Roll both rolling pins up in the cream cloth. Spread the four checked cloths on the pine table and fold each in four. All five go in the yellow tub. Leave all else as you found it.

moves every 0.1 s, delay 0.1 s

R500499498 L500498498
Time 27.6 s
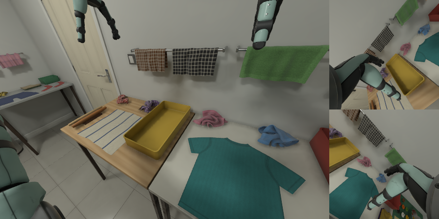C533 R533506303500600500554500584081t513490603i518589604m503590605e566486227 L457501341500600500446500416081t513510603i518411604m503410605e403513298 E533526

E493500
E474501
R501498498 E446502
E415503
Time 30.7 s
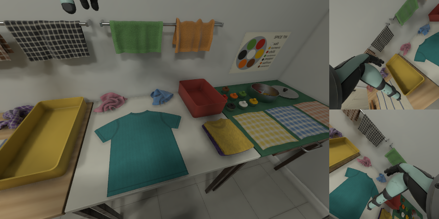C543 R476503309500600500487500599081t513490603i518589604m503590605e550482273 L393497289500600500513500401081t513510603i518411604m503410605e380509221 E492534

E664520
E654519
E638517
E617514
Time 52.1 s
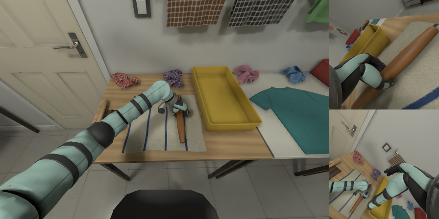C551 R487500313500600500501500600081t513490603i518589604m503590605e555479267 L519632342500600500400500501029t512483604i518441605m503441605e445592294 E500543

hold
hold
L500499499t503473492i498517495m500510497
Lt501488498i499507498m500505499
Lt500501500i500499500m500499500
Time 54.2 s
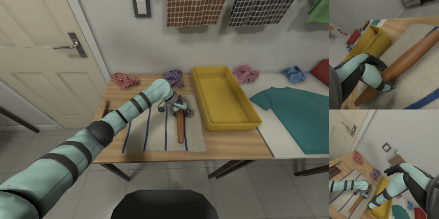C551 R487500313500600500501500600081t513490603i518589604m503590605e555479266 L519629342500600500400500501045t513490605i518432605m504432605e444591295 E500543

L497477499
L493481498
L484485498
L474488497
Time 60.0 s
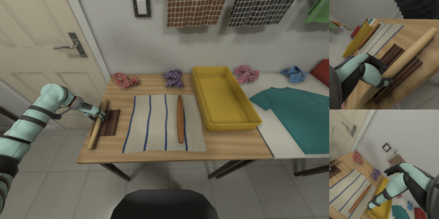C551 R488500313500600500501500600081t513490603i518589604m503590605e555479267 L414631336500600500400500496020t513477605i518446606m504444606e384589266 E500543

L501486499t502481494i499515495
L503483499t502479493
L507482499
L514482499t502477492i500516494
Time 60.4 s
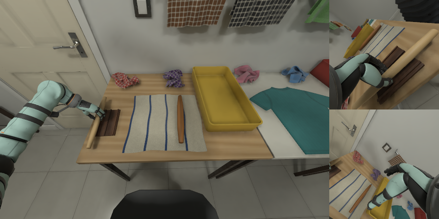C551 R488500313500600500501500600081t513490603i518589604m503590605e556479267 L415626336500600500400500496018t513477605i517447606m503446606e383587266 E500543

L527482501
L539482502t502475491i500517493m500508497
L546486502
L549490503t503473489i498518492m500509496e518507517
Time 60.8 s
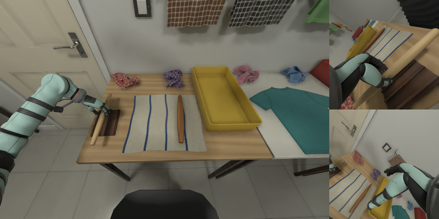C551 R488500313500600500501500600081t513490603i518589604m503590605e556479267 L426619337500600500400500496018t512477605i518447606m503446606e384585270 E500543

L548494503e521509518
L547497502t505471488i499519492m501510496e522508517
L548499502500501499500
L549499502t504470487i500521491
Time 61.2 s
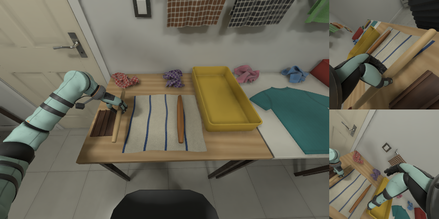C551 R488500313500600500501500600081t513490603i518589604m503590605e555479267 L447617338500600500400500496018t512477604i516447605m503446606e392588277 E500543

L549499503500501500500
L548499503500502500500t504468486i499523490m500511495
L548499503
L547500503501501500500
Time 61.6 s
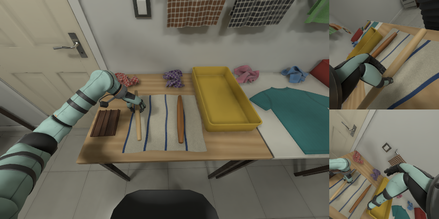C551 R487500313500600500501500600081t513490603i518589604m503590605e555479267 L468618340500600499400500499017t514477605i513447605m503447605e404590285 E500543

L546502502501501500500e535505514
L546504503t502469486i498521491m500509496
L547508503501501499500t502470487
L545512503i498520491
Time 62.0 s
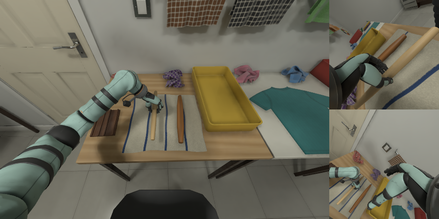C551 R487500313500600500501500600081t513490603i518589604m503590605e555479267 L486619341500600499400500500018t513477605i519447606m504446605e419591292 E500543

L533515502501501500500t504471488
L520515501
L510514500i495518492m500511496
L504512499
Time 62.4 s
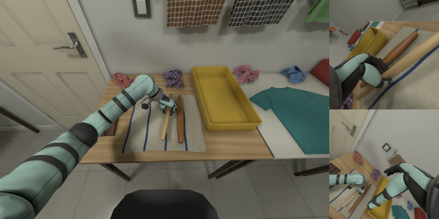C551 R487500313500600500501500600081t513490603i518589604m503590605e555479266 L504626342500600500400500502018t511477604i523449605m504445606e431592293 E500543

L501509499
L500507499500500500500t506469487i497520492
hold
hold
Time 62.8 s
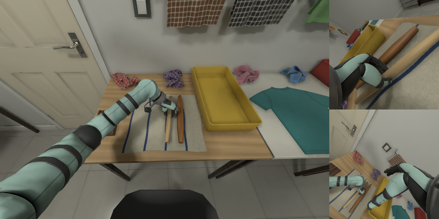C551 R487500313500600500501500600081t513490603i518589604m503590605e555479266 L505631343500600500400500502018t511477604i518447605m503446606e433594292 E500543

hold
Lt504470488i501522491m501509497
Lt503471488m501508497
L499499499t502472488i501521491
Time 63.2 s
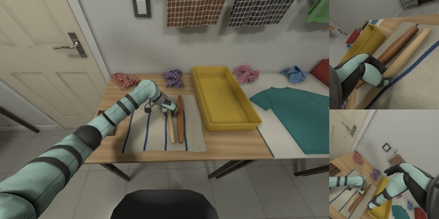C551 R487500313500600500501500600081t513490603i518589604m503590605e555479267 L505631343500600500400500502017t514477605i515446606m503447605e433594292 E500543

hold
Lt501473489
Lt501472489
hold
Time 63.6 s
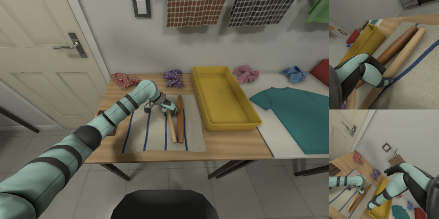C551 R487500313500600500501500600081t513490603i518589604m503590605e555479266 L505632343500600500400500502017t514477605i513446605m503447605e433594292 E500543

hold
L500498499500502500500
L500499499500504500500
L501499499500505500500t500472488i504522491
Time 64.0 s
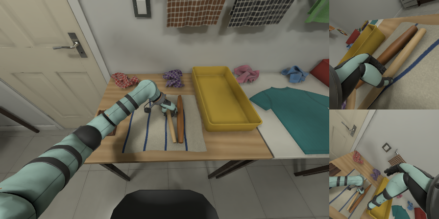C551 R487500313500600500501500600081t513490603i518589604m503590605e555479267 L505632343500600500400500503017t514477605i513446605m503447605e433594292 E500543

L501500498500507500500
L501500498500508500500
L501500499500507500500
L501499499500505500500
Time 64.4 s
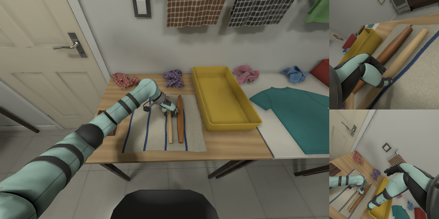C551 R487500313500600500501500600081t513490603i518589604m503590605e555479266 L505632342500600500401500513017t512477605i513447605m503447605e435593293 E500543

L501499499500504500500
Lt501471488
hold
hold
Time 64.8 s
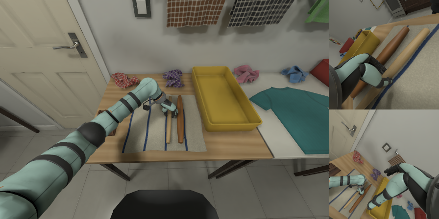C551 R487500313500600500501500600081t513490603i518589604m503590605e555479266 L505633343500600500402500519017t512477604i513447605m503447605e437592294 E500543

hold
L500499499
hold
L500500499t501471488i503523490
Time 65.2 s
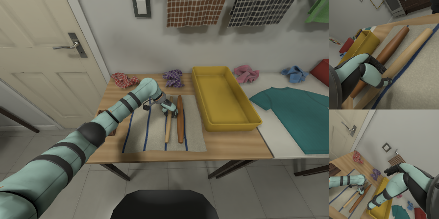C551 R487500313500600500501500600081t513490603i518589604m503590605e555479267 L505633343500600500402500519018t511477604i513447605m503447606e437592294 E500543

hold
L500501498
Lt504471488i498518492
L500498499t506472489i496515494
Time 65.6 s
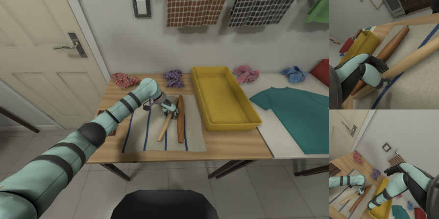C551 R487500313500600500501500600081t513490603i518589604m503590605e555479267 L505633343500600500402500519017t507477604i521449605m504445606e437592294 E500543

hold
Lt508472489i497516493m499511496
Lt509472489i499518492
hold
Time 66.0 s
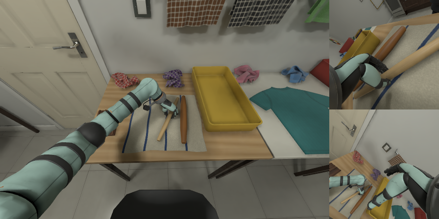C551 R487500313500600500501500600081t513490603i518589604m503590605e555479267 L505633343500600500402500519017t507476604i518448605m503445606e437592294 E500543

hold
hold
Lt509471489i496517493m501510496
hold
Lt509474490i497516494m500509497
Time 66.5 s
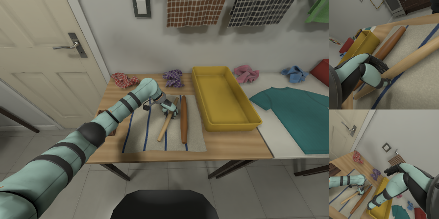C551 R487500313500600500501500600081t513490603i518589604m503590605e555479267 L505633343500600500402500519018t508477604i520448605m503445606e437592294 E500543

L500499499501499500500t508478493i500515495m500507498
L500499499501497500500t506481494i501513495m500505498
L500499499500495500500t505484496i500512496m500504499
L501499499500494500500t504485496i499511496
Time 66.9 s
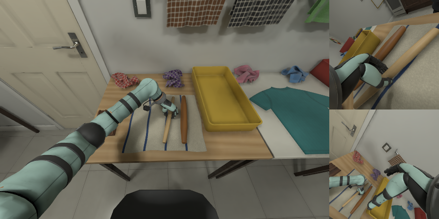C551 R487500313500600500501500600081t513490603i518589604m503590605e555479267 L505633343500600500401500517018t512477604i519447606m503446606e436593294 E500543

L501499499500494500500t504486497i498509497m500503499
L501499499500494500500t504487497
L501498499500494500500t504488497i499508497
L500499499500494500500
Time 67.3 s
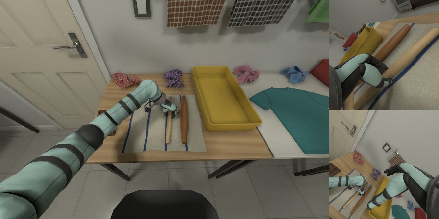C551 R487500313500600500501500600081t513490603i518589604m503590605e555479267 L506633343500600500400500508019t513478605i518447606m503446606e435594293 E500543

L501499499500494500500t502488497m501502499
L501498499500494500500t502489497
L501498499500494500500
L501498499500494500500
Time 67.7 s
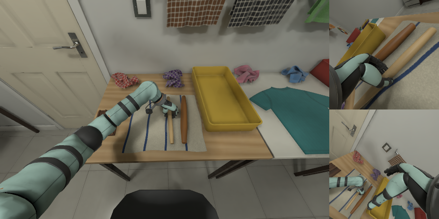C551 R487500313500600500501500600081t513490603i518589604m503590605e555479267 L506633343500600500400500500019t514478605i519446605m503446606e434595292 E500543

L501498499500495500500t501489498i499508498
L501498498500496500500
hold
hold
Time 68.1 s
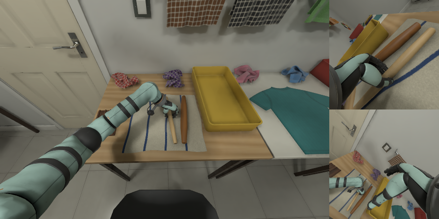C551 R487500313500600500501500600081t513490603i518589604m503590605e555479266 L506633342500600500400500491019t514478605i518446606m503446606e433596291 E500543

L500499499500501500500
L501499499500503500500
L501499499501505500500
L501499499501506500500
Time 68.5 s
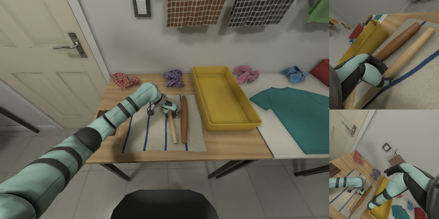C551 R487500313500600500501500600081t513490603i518589604m503590605e555479267 L507633342500600499400500492019t513478605i518446606m503446606e433596291 E500543

L502499499500506500500
L502499499500506500500
L502499499500505500500
L501500499500504500500
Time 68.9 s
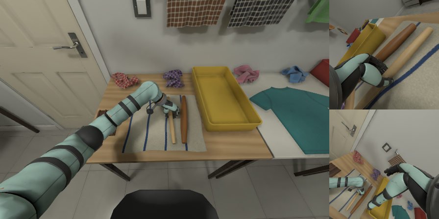C551 R487500313500600500501500600081t513490603i518589604m503590605e555479267 L507633342500600500400500502019t514478605i518446606m503446606e435595292 E500543

hold
hold
Lt500492498i499507498m500501500
Lt500497499i500502499
Lt500501500i500499500m500499500
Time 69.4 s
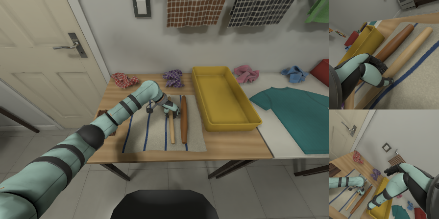C551 R487500313500600500501500600081t513490603i518589604m503590605e555479267 L507633342500600500400500505019t514478605i518446606m503446606e436594293 E500543

Lt500501500m500498500
Lt500502500i500498500m500497500
Lt500502500i500497500m500497500
Lt500505500i500494500m500495500
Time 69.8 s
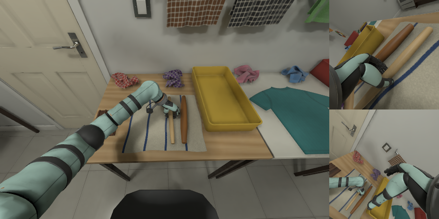C551 R487500313500600500501500600081t513490603i518589604m503590605e555479267 L507633342500600500400500505023t514480605i518444606m503444606e436594293 E500543

Lt500504500m500495500
Lt500502500
Lt499500499m500498499
hold
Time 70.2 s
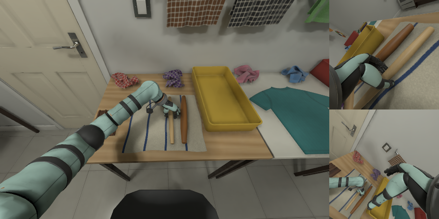C551 R487500313500600500501500600081t513490603i518589604m503590605e555479267 L507633342500600500400500505033t513484605i518438606m503438606e436594293 E500543

hold
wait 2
L500495499
L500490499
L500485499
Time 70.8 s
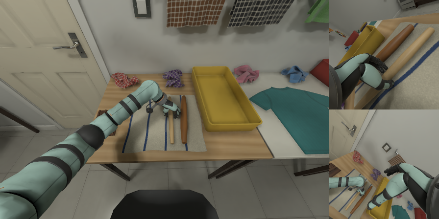C551 R487500313500600500501500600081t513490603i518589604m503590605e555479267 L507632342500600500400500505032t513483604i518438606m503438605e436594293 E500543

L500481499
L498478498500499500500
L496475496500497500500t500503500i500497499m500497500
L489473490500492500500
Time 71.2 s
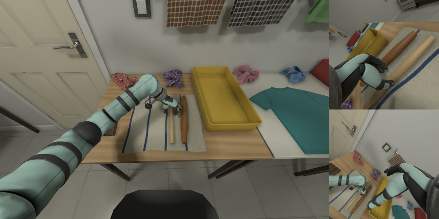C551 R487500313500600500501500600081t513490603i518589604m503590605e555479266 L506624342500600500400500504033t513483604i518438606m503438605e434591294 E500543

L483472485500488500500
L482476484499487500500t500504500i500496500m500496500
L485482487499489500500
L493490492
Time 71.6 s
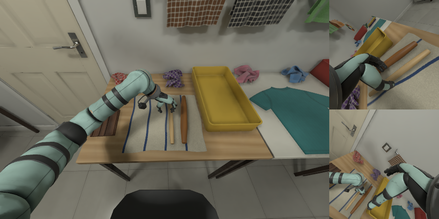C551 R487500313500600500501500600081t513490603i518589604m503590605e555479267 L500613337500600500401500486040t512487604i518434605m503434605e423590294 E500543

L499496497500499500500
hold
hold
hold
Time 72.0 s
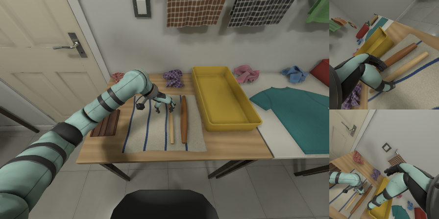C551 R487500313500600500501500600081t513490603i518589604m503590605e555479267 L499612336500600500401500484044t512489604i518433605m503432605e419589293 E500543

hold
R500499498
R498502500499500503500
R493507502496500507500
R488512504493500511500e501508512
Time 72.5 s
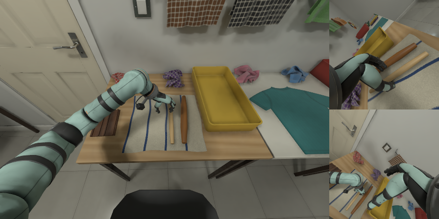C551 R487501313499600499501501600081t513490603i518589604m503590605e555479268 L499612336500600500401500484044t512489604i518433605m503432605e420589293 E500543

R483517505490501515500e503510515
R477521503486503521500e505514521
R473522502481505526500e507519525
R469520501475508531500e508524528
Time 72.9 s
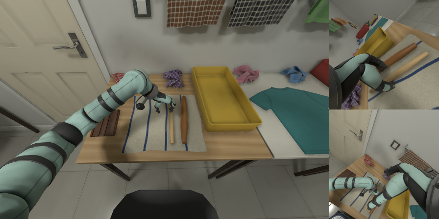C551 R478509315476596484501517599081t513490603i518589604m503590605e557484274 L499612336500600500401500484044t512489604i518433605m503432605e420589293 E500543

R467516501469512536500e510529530
R467510502462517539500e513534531
R471502507453521541500e515539531
R477493515445525542500e516543530
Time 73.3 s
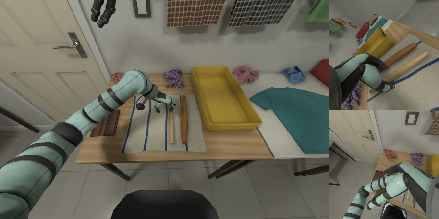C551 R462515315428555457498559581081t513490603i518589604m503590605e561496286 L499612335500600500401500484044t512489604i518433605m503432605e420589293 E500543

R487488527437529542500e518548528
R500489542429531541500e519552525
R515497559422531540500e520556521
R529512571418531540500e519557517
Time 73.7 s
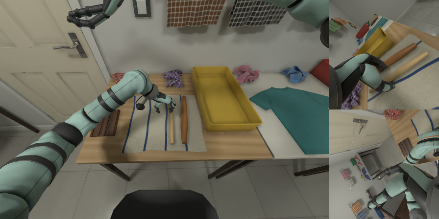C551 R455508328407467488465593508081t513490603i518589604m503590605e568515298 L499612335500600500401500484044t512489604i518433605m503432605e420589293 E500543

R542532577416531540500
R553553577415530540500
R562572570417532539500
R568585557423534537500e520546496
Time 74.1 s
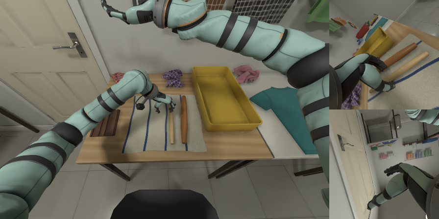C551 R473522365451468581413519455081t513490603i518589604m503590605e578539302 L499612335500600500401500484044t512489604i518433605m503432605e419589293 E500543

R571591541431536534500e519539493
R570592524438538531500e518533491
R566590507444538527500e516528490
R559584493451536522500e514524490
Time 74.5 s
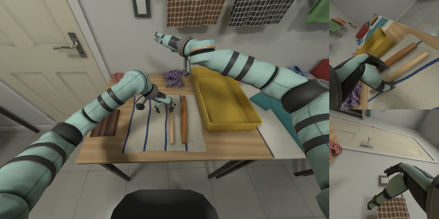C551 R505564384495554584417452527081t513490603i518589604m503590605e587556299 L499612335500600500401500484044t512489604i518433605m503432605e419589293 E500543

R552574483458534518500e512521490
R544564477464532514500
R537552474470528510500
R530541474476523506500
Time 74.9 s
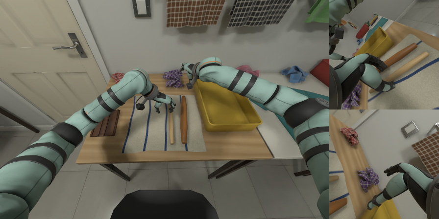C551 R529600377503595532461471587081t513490603i518589604m503590605e593566294 L498612335500600500401500484044t512489604i518433605m503432605e419590293 E500543

R522530478481518504500
R515520483486513502500
R509510489492508501500
R503503495
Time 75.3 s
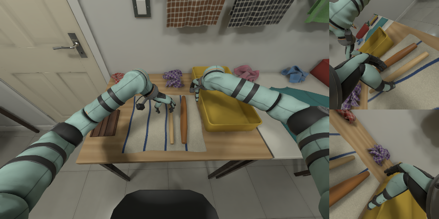C551 R539615366500600503489497599081t513490603i518589604m503590605e597570291 L498612335500600500401500484044t512489604i518433605m503432605e419590293 E500543

hold
R500498499
hold
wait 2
R499497499
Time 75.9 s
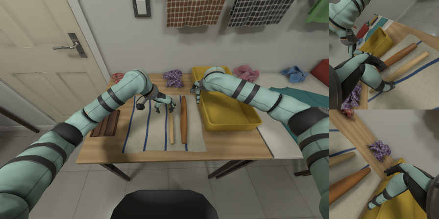C551 R540616365500600500492500600081t513490603i518589604m503590605e597570290 L499612335500600500401500484044t512489604i518433605m503432605e419589293 E500543

R499496498
hold
hold
Rt500501500i500499500m500499500 L509499493500501500500
